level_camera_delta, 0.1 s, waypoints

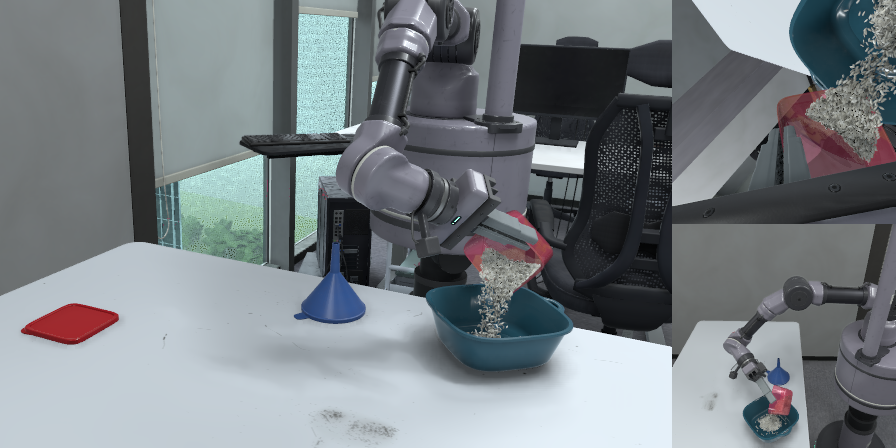R 285 281 870, 88 39 26, -47 78 43, 4. Camera 1213, 1 30 95, 100 -4 0

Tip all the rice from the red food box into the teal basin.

R490504491510510490496
